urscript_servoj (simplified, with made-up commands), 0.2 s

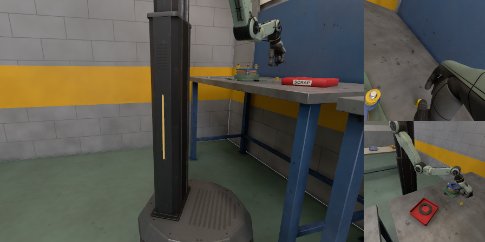R joints -62 28 78 -4 -70 6, 399 609 950, -1 -1 -100, 56 83 -1, 17, tips 22 31 128, 23 82 131, 8 52 89, -14 48 80. Torso joints 746. Base. Camera 151 -890 942, -24 94 -26, 97 25 1
servoj([-1.0772, 0.4968, 1.3565, -0.0624, -1.2208, 0.1069])
rq_move(218)
set_thumb([0.022, 0.031, 0.128])
set_index([0.023, 0.082, 0.131])
set_middle([0.008, 0.052, 0.089])
set_ring([-0.014, 0.048, 0.080])
set_torso([0.746])
set_base([0.000, 0.000, 0.0000])

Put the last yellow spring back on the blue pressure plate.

servoj([-1.0502, 0.5155, 1.2369, -0.0923, -1.1158, 0.1462])
rq_move(217)
set_thumb([0.022, 0.030, 0.128])
set_middle([0.008, 0.052, 0.090])
set_ring([-0.013, 0.048, 0.080])
set_base([0.000, 0.000, -0.0002])
